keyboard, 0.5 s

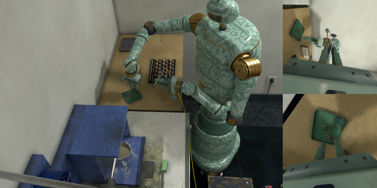R -179 1297 1313, 0 100 1, -83 0 56, 30. L -13 1139 1186, -93 1 38, -1 -100 0, 15. Base. Camera 1358, -7 72 69, 100 10 0

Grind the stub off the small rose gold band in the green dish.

R> f12 e2 L> d6 w10 e5 x15
